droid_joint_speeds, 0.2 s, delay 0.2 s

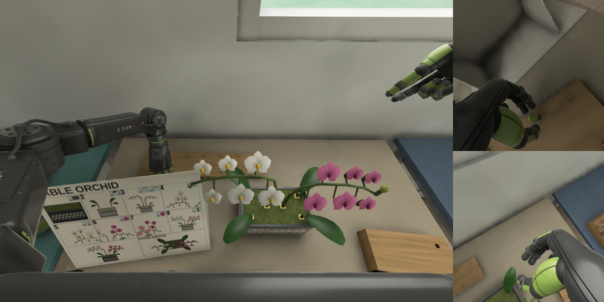R joints 119 75 -93 103 -84 100 -84, 431 -366 435, -2 55 -83, 44 -74 -50, 25, tips 15 27 124, 23 67 125, 6 67 125, -10 40 66, -21 39 60. L joints 72 34 -102 69 -83 84 32, 466 251 52, 23 -1 -97, 97 -2 23, 26, tips 15 -26 124, 24 -67 125, 6 -67 125, -10 -40 66, -21 -39 60. Torso joints 445. Base. Head 0 54. Camera 96 -1 684, 58 0 -81, 0 -100 0

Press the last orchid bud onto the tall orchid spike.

[0.00, 0.00, 0.00, 0.00, 0.00, 0.00, 0.00, 0.74, 0.000, 0.000, 0.000, 0.000, 0.000, 0.000, 0.000, 0.000, 0.000, 0.000, 0.000, 0.000, 0.000, 0.000, 0.000, 0.00, 0.00, 0.00, 0.00, 0.00, 0.00, 0.00, 0.83, 0.000, -0.012, -0.003, 0.000, 0.016, -0.002, -0.003, 0.013, -0.002, 0.000, 0.000, 0.000, 0.000, 0.000, 0.000, 0.000, 0.000, 0.000, 0.00, 0.00, 0.00]
